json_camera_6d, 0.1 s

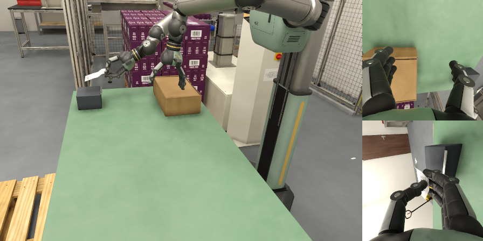R -359 -235 1273, -87 50 0, 42 73 53, 0, tips 0 1 140, 23 10 147, 0 13 148, -23 10 147. L -62 -163 1141, -20 88 43, -94 -5 -33, 120, tips 0 69 145, 23 -68 146, 0 -68 147, -23 -67 146. Base. Camera 587, 4 -88 -48
{"right": {"position": [-0.359, -0.235, 1.273], "rotation": [-0.270, -0.458, 0.847, 0.422, 0.734, 0.532], "gripper": 0.000, "thumb": [0.000, 0.001, 0.140], "index": [0.023, 0.010, 0.147], "middle": [0.000, 0.013, 0.148], "ring": [-0.023, 0.010, 0.147]}, "left": {"position": [-0.062, -0.163, 1.141], "rotation": [0.266, 0.467, -0.843, -0.943, -0.055, -0.328], "gripper": 0.120, "thumb": [0.000, 0.069, 0.145], "index": [0.023, -0.068, 0.146], "middle": [0.000, -0.068, 0.147], "ring": [-0.023, -0.067, 0.146]}, "base": [0.000, 0.000, 0.000]}

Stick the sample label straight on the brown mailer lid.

{"right": {"position": [-0.349, -0.249, 1.267], "rotation": [-0.270, -0.459, 0.846, 0.438, 0.725, 0.533], "gripper": 0.000, "thumb": [0.000, 0.006, 0.137], "index": [0.023, 0.009, 0.147], "middle": [0.000, 0.005, 0.145], "ring": [-0.023, 0.010, 0.147]}, "left": {"position": [-0.061, -0.163, 1.141], "rotation": [0.266, 0.467, -0.843, -0.943, -0.056, -0.328], "gripper": 0.120, "thumb": [0.000, 0.069, 0.145], "index": [0.023, -0.068, 0.146], "middle": [0.000, -0.068, 0.146], "ring": [-0.023, -0.068, 0.146]}, "base": [0.000, 0.000, 0.000]}
